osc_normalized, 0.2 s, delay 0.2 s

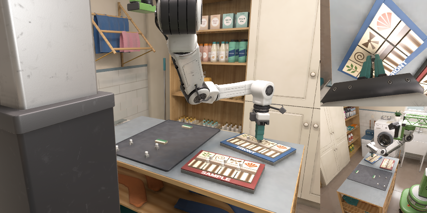R 850 -131 58, 1 -1 -100, -89 -45 0, 12. Base. Camera -271 -338 472, 80 55 -24, 56 -83 -2

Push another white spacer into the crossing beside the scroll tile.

[-0.001, -0.001, -0.029, 0.000, 0.000, 0.000, 0.86, 0.000, 0.000, 0.000]
